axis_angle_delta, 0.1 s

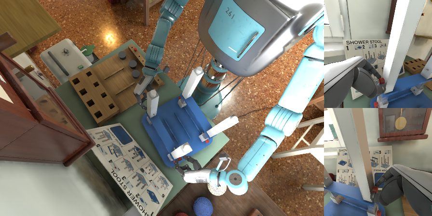R 534 -2 957, 11 70 -71, 99 -16 0, 10, tips 14 29 124, 15 64 125, 6 45 64. L 570 267 957, -10 -72 -69, -99 14 0, 11, tips 14 -29 123, 16 -65 125, 7 -45 63. Base. Camera 698 213 1732, -25 -21 -95, -78 62 7

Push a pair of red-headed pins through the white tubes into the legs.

right position: 0.0 0.0 0.0; gripper: 1.5; thumb: 0.0 -0.3 0.0; index: 0.0 0.4 0.0; middle: 0.0 -0.1 0.6
left position: 0.0 0.0 0.0; gripper: 1.5; thumb: 0.0 0.4 0.0; index: 0.0 -0.3 0.0; middle: 0.0 0.1 0.6
base: 0.0 0.0 0.0
